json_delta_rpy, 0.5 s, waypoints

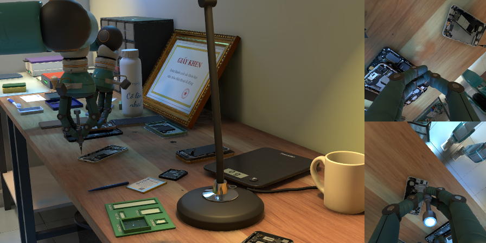R 470 -84 74, 0 0 -100, -75 66 0, 4, tips 0 -11 145, 12 10 146, -12 11 146. L 552 70 52, -28 -13 -95, -70 -65 29, 0, tips 0 5 145, 12 -3 147, -12 -5 146. Base. Camera 172 -1256 391, 43 87 -25, 90 -45 -2

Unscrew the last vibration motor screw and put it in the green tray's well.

{"right": {"position": {"x": -1.2, "y": 0.9, "z": 0.1}, "rotation": {"roll": 0.0, "pitch": 0.0, "yaw": -31.6}, "grip": 0.00, "thumb": {"thumb_x": 0.0, "thumb_y": 20.7, "thumb_z": -10.9}, "index": {"index_x": 0.0, "index_y": -14.8, "index_z": -6.9}, "middle": {"middle_x": 0.0, "middle_y": -18.4, "middle_z": -8.3}}, "left": {"position": {"x": 0.0, "y": 0.0, "z": -0.2}, "thumb": {"thumb_x": 0.0, "thumb_y": -2.2, "thumb_z": -0.4}, "index": {"index_x": 0.0, "index_y": 2.1, "index_z": -0.6}, "middle": {"middle_x": 0.0, "middle_y": 1.1, "middle_z": -0.7}}, "base": {"forward": 0.2, "left": 0.0, "turn_left": 0.0}}
